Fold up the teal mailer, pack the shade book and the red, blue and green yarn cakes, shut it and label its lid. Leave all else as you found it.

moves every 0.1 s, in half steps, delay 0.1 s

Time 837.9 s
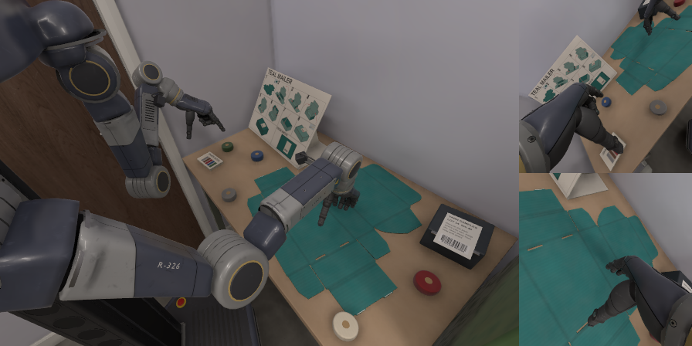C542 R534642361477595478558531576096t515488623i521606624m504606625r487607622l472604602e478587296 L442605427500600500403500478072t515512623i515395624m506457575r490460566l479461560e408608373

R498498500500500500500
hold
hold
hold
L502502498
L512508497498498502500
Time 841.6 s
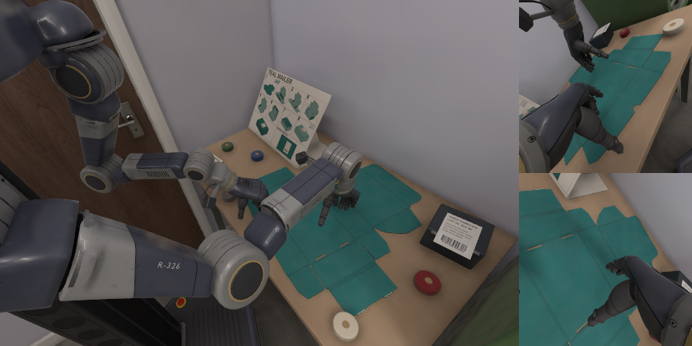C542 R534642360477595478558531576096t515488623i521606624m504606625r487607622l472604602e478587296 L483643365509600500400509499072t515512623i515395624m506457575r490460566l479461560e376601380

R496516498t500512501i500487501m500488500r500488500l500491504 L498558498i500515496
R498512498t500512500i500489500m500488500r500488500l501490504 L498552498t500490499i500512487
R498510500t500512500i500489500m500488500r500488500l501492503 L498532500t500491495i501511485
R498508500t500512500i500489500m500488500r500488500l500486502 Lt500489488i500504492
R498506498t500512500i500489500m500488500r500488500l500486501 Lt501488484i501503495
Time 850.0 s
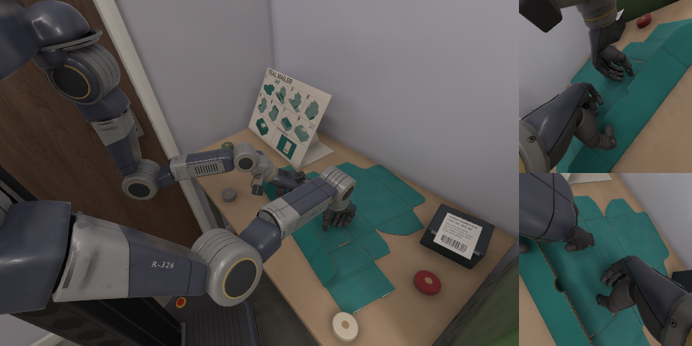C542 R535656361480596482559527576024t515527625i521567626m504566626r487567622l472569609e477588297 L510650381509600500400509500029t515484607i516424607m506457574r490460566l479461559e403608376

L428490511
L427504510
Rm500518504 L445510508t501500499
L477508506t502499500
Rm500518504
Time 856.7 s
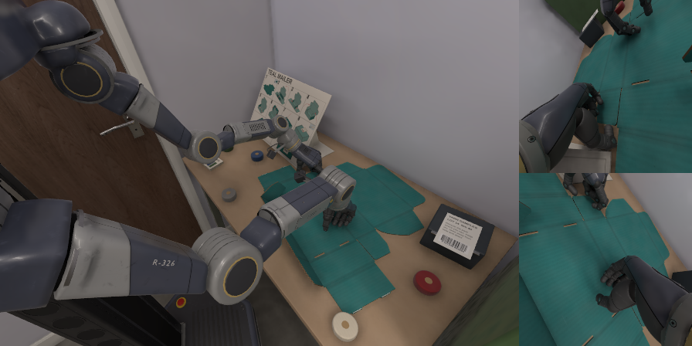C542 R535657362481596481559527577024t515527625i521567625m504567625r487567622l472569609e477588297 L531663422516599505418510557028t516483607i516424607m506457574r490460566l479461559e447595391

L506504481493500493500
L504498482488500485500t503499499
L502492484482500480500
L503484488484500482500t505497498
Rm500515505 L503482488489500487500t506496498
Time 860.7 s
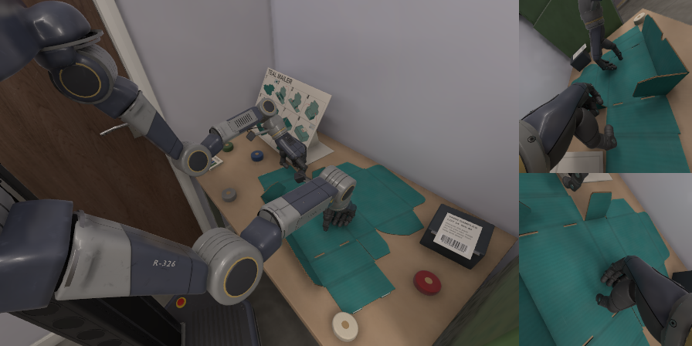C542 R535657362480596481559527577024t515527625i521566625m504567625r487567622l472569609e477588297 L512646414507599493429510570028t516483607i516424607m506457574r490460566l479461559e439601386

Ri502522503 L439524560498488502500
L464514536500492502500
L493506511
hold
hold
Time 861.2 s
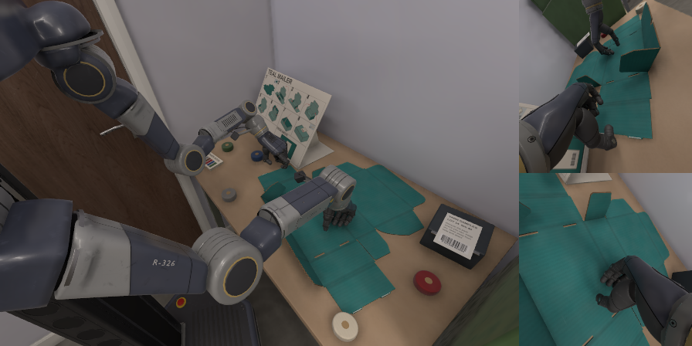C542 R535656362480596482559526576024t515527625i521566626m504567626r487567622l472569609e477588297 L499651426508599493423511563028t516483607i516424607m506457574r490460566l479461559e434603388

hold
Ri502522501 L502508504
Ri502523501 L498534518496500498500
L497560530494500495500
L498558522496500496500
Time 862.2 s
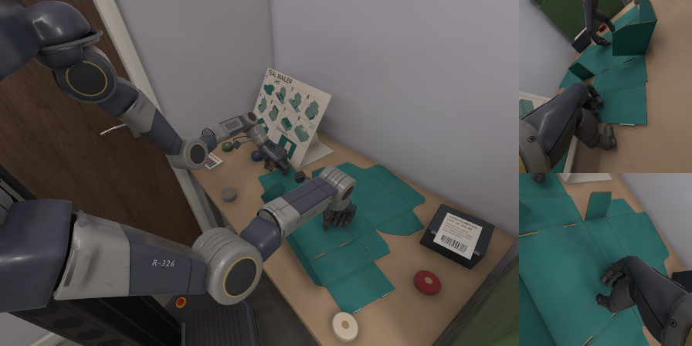C542 R535657362481596481559526577024t515527625i521566625m504567625r487567622l472569609e477588298 L499662429510599492423512563028t515483607i516424607m506457574r490460566l479461559e436601392

L507500487493502493500
L505494490489502489500
L502502498498500500500t502497499
L500514504507500511500
L502514500509500511500t503497499
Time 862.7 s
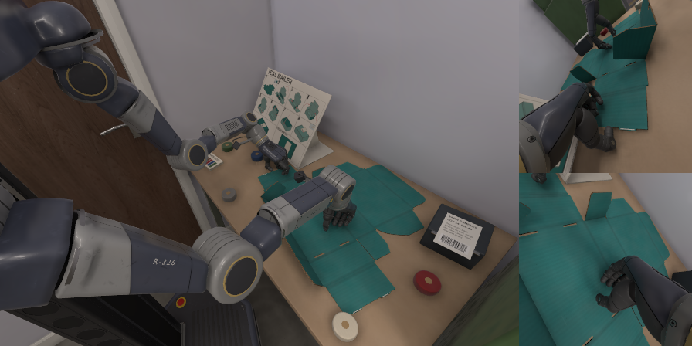C542 R535657362481596481559527576024t515527625i521566625m504566625r487567622l472569609e477588297 L499662428512599490424516563030t515485607i516424607m506457574r490460566l479461559e435602391

Ri502523502 L505510494
L507508489498500500500
L510506483492500495500
L508498483485500486500
L506492485480500480500
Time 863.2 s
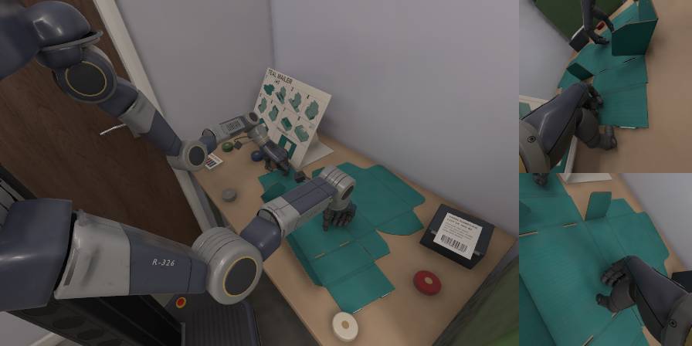C542 R535657362481596481559527576024t515527625i521566625m504567625r487567622l472569609e477588298 L500662429509599493423511563029t516484607i516424607m506457574r490460566l479461559e435602391

L505486488482500482500
L507482489487500487500t503496498
L507486489t503495497
Ri502524502
hold
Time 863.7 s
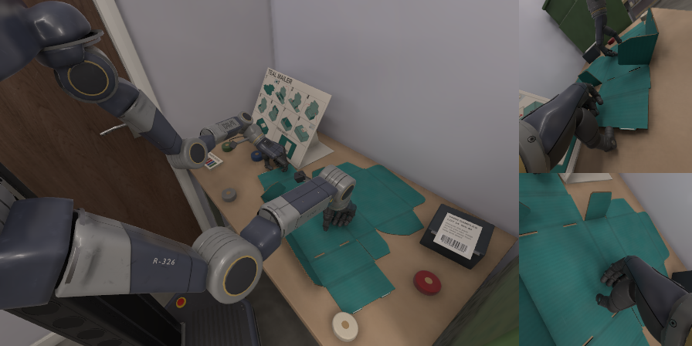C542 R535657362481596481559527576024t515527625i521566625m504566625r487567622l472569609e477588297 L500658428523596483426528561030t515485608i516424607m506457574r490460566l479461559e435601392

Lt503495497
L510500485t503495497
L512486481t503495497
L513472473t503495497
Ri502525502 L516466465
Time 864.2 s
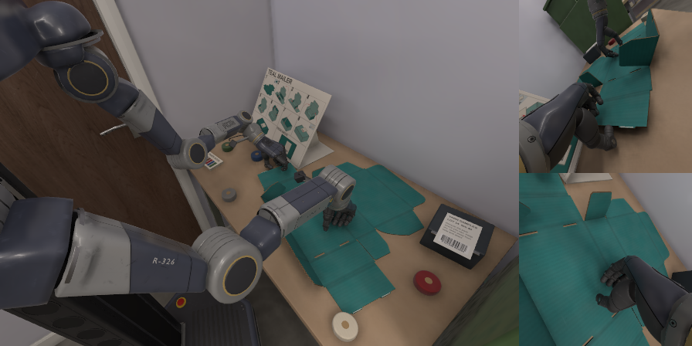C542 R535657362481596481559527576024t515527625i521566625m504566625r487567622l472569609e477588297 L500657428523596483426528561029t516484607i516424607m506457574r490460566l479461559e435602392

L518472466
L507502493500502504500
L494534523501502506500
Rm500512504 L493558527t501500499
L499562514t500502500
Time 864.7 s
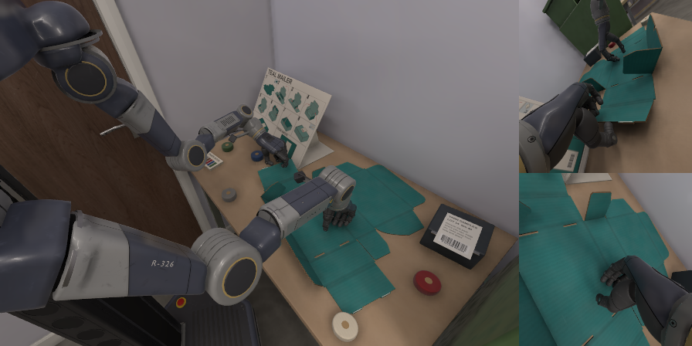C542 R535656361481596482559526577025t515527625i521567626m504567626r487567622l472569609e477588297 L500653428520597483426526562024t518479605i516424607m506457574r490460566l479461559e435601392

L505540494498498498500t499504501
L510512479498498496500t498504502
L513500469496500496500t498504501
L514498467494500495500t499503501
Ri501523502 L513486475
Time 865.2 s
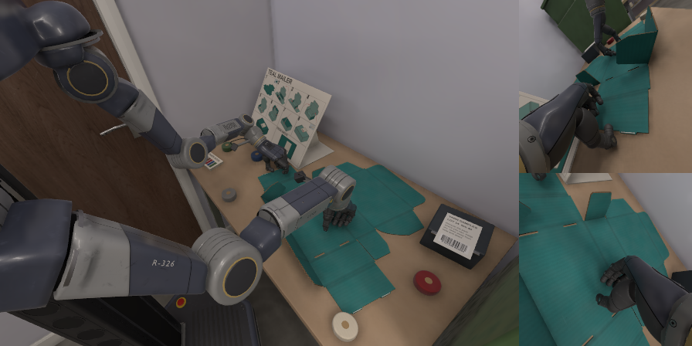C542 R535656361481596482559526576024t515527625i521567626m504567626r487567622l472569609e477588297 L501660426523596482426529561027t516482606i516424607m506457574r490460566l479461559e435601392

L510468485502500502500
Rm500512504 L510454483507500509500t501500500e499504474
Ri501524501 L515448473509500513500t500499500e499504472
L518446466509500513500
L520446460509500513500
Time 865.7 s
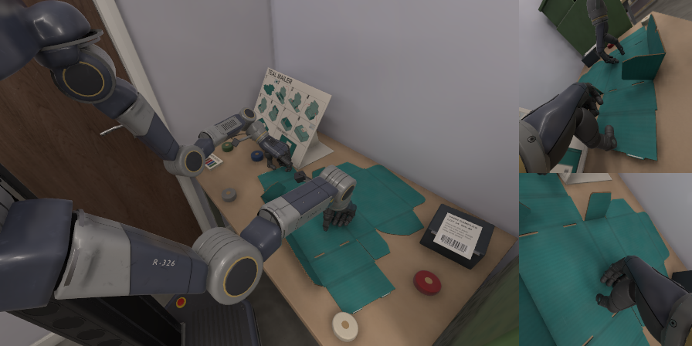C542 R535656362480596482559527576024t515527625i521566626m504567626r487567622l472569609e477588297 L503651420518597485425524562029t516484607i516424607m506457574r490460566l479461559e434603386

Rm500512504 L523448450509500511500
L526454444509500511500
L531462439507500509500
L535470435503500506500
Ri501524502 L537482434
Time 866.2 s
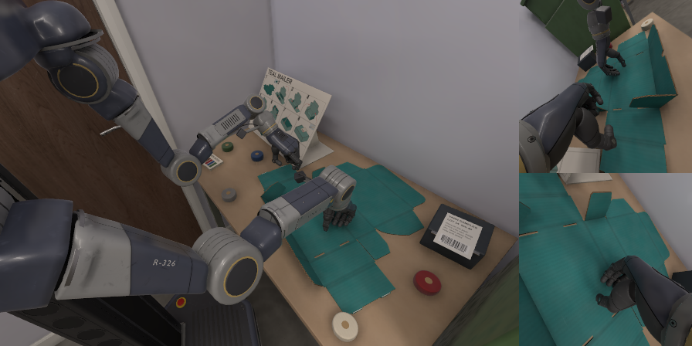C542 R535657362481596481559527577024t515527625i521566625m504567625r487567622l472569609e477588298 L510636405508600494423510563029t516483607i516424607m506457574r490460566l479461559e432604379

L541490432
L541498432
L539504436
L524504460500500500500
L511502493500502500500
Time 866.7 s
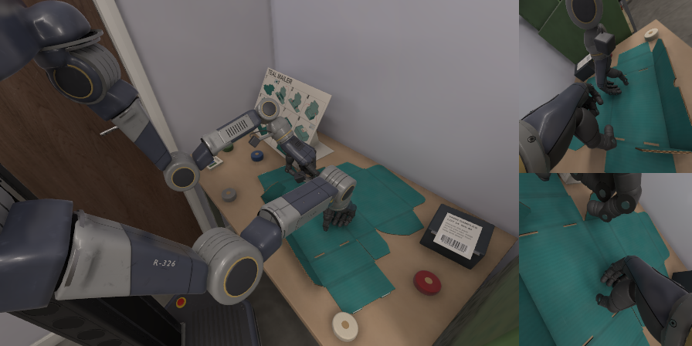C542 R535657362480596482559527577024t515527625i521566625m504567625r487567622l472569609e477588298 L519634388507600494423509563029t516483607i516424607m506457574r490460566l479461559e433604376

L512496537500508500500
L523494571500514500500
L531496586500518500500
Ri502524502 L533500586500520500500t501495499i500504500
L538506580500520500500t501494499i500505500
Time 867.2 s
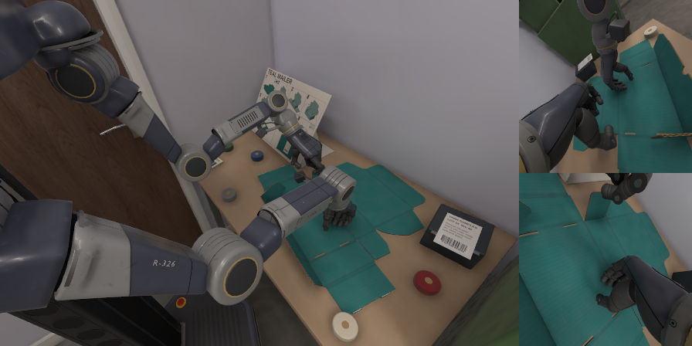C542 R535657362480596482559527577024t515527625i521566625m504567625r487567622l472569609e477588297 L524633399506600494429509570029t516483607i516424607m506457574r490460566l479461559e443599382

R484538484i502524502 L545514569502518500500i501505500
R490504479493506507500 L555530536509518493500i501505500
R495470475493510507500t500496500i501527501m500516504r500504500l500504500 L558546502513518487500
R481468488500508502500t500492500i501525498m500516501r500508500l500508500 L544554485514516483500t500499500
R455480505504504498500i499501499m500503498r500507500 L526552483512516483500t500501500i500502500
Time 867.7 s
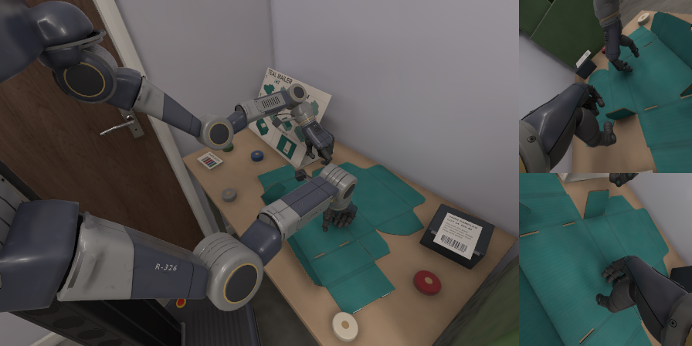C542 R534654359477595480561530574040t515527625i522586627m504578629r487568622l472570609e476590295 L537640413510600497444508582019t517477606i517431607m506457574r490460566l479461559e458586396

R437492509504500496500i499486500m500493497 L510550485510516485500t500497499i500506498m500500498r500500498l500500499
R442498512507500495500i499481500m500490497 L503544492507514487500t500499500i500501500m500499500r500499500l500501500
R465516506i499487499 L500530496t501495499i501503499m500500499r500500499l500500499
R490536501 Lt501499501i500497501m500500501r500500501l500500501
R496546498 Li499497501
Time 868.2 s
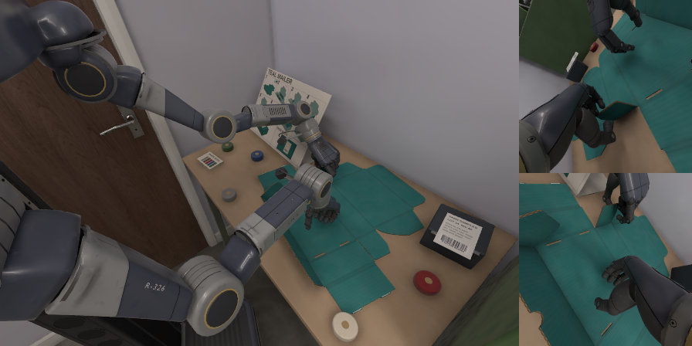C542 R523653362480597485563524574041t515520625i521577626m504575625r487575622l472577609e467597290 L542652411521598503456507589015t517475606i518434607m506456573r490460566l479461559e460583398

R494546495i500499500 Lt500501501i499497501
R491540491
Ri500506502m500505502
Ri500508502m500507503 L500502500
Rm500508503r500503501
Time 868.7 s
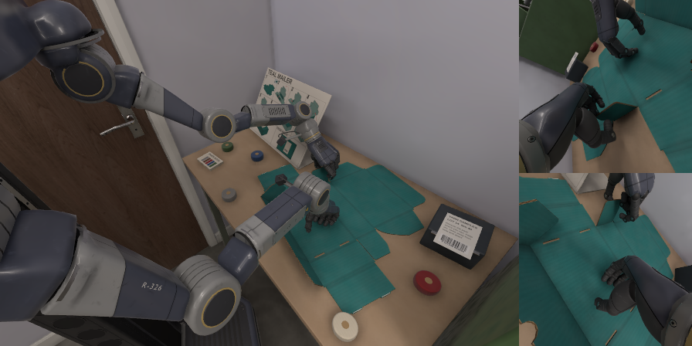C542 R524657363483598488564521574034t515520625i521569624m504569623r487573621l472577609e466597291 L542652411521598503455507589015t517474606i517432608m506456574r490460566l479461560e460583398

Ri501510503m500510504r500504501
R485536486i501512503m499511504r500505501 L496496498t499504500i499496500
R485538486i501513503m499512504 L477478492493492507500t498508500i499491500
R485542486i501514503m499513504r500505501 L453458487488482517500t498508501
R485544486i501515503m499514504 L434460479486476519500t500505500
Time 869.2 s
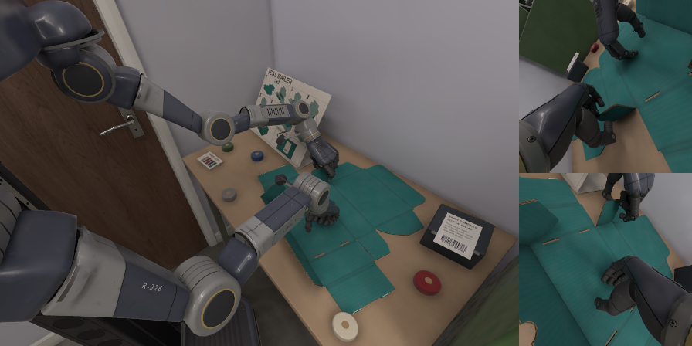C542 R524657363483598488564520574034t515520625i521568624m504569624r488573621l472577609e466597290 L539650410519598501453508588021t516478607i517428608m506456574r490460566l479461560e458586396

Ri501517503m499515504r500505501 L422476476486474519500i500499500e441556450
Ri501518503m500516504r500505501 L420496498491476513500
Ri501519503m500517504r500505501 L423508528493478507500
Ri501520502m500518504 L428518551496482504500
Ri501521502 L433526563498484502500
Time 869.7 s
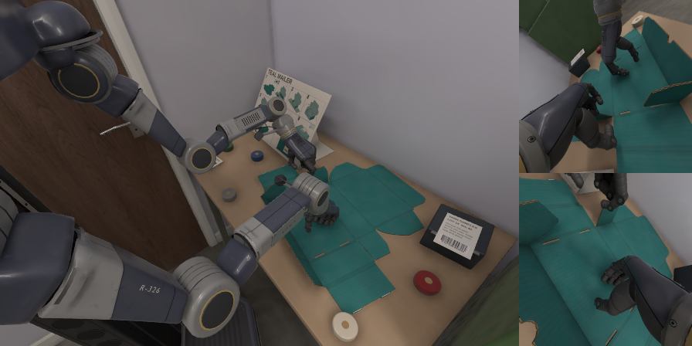C542 R524657363483598489564519574035t515520625i521569625m504571624r488575622l472577609e466598290 L518644408508600495434509574028t516483607i516423608m506456574r490460566l479461560e442599386

Ri502522501m500518504 L437528568498486502500
Ri502523501m500519504 L439530568498486500500
Ri502524501r499503500 L451546563498490498500
Ri502525501m500519504 L466564557496494498500
Ri502525501m500519504r499501500 L486562537496498498500
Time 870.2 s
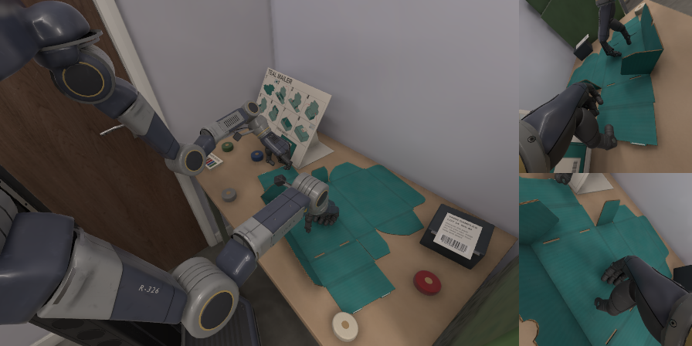C542 R523657362484598489564519574037t515520625i521570625m504572624r488577622l472577609e466598290 L500652426509599493424511564028t516483607i516423608m506456574r490460566l479461560e434602389

Ri502526501m500520504 L500552516
L508532501502500502500
Ri502527500m499521504r500499500 L509512491506500505500
Ri502528500r500498500 L507508489505500507500
Ri502529500r501498500 L507508493
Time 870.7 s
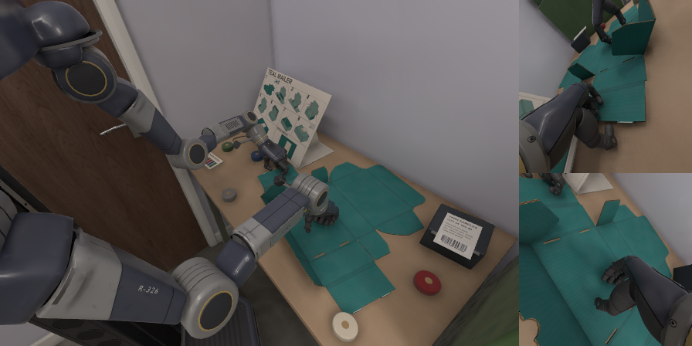C542 R523657362484598489564519574037t515520625i521571625m504573624r487577622l472577609e466598290 L498662430510599493424512564028t516483606i516423608m506456574r490460566l479461560e435601392

Rm499521505 L509506491
Rr500499500 L511504487494500495500
Ri502530500r500499500 L509496489487500487500
Ri502530499m500521505 L507490493482500482500
Ri502531499 L505484494484500482500
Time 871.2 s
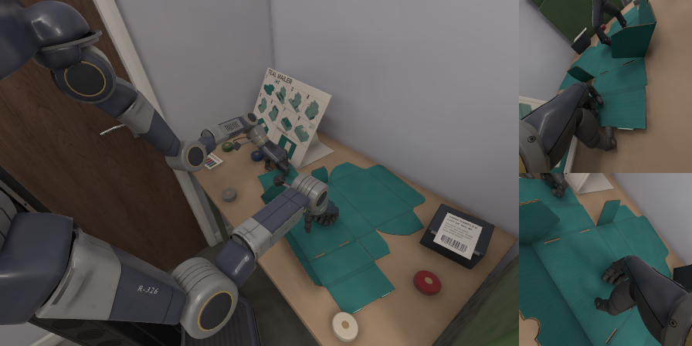C542 R523657362484598488564519574038t515520625i521571625m504573624r487575622l472577609e466598290 L499662428513599491424516563030t515485607i516423608m506456574r490460566l479461560e435602391

L506482497487500487500
Ri503531498m500522504 L506490497
Ri503531498 Lt502498500
L506504497498500500500t502498499
L506504497
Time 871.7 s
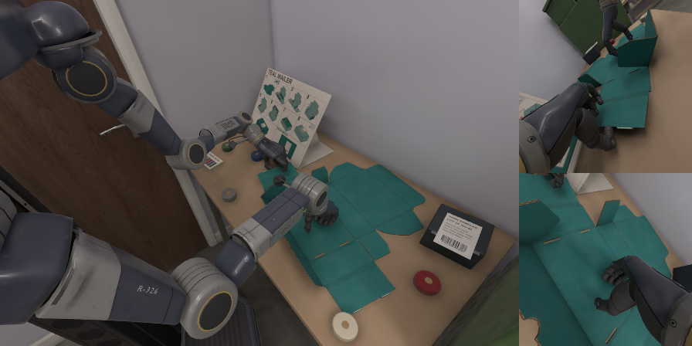C542 R523657362484598489564519574039t515520625i521575625m504573625r488575622l472577609e466598290 L500658427523596483426529561030t515484607i516423608m506456574r490460566l479461560e435602392

Lt502498499
Ri502525499 L509494493t502498499
R489548491491498509500i502522500m500522504 L511484487
Ri502520500 L512480483501500506500
Ri502519500 L514478479505502511500
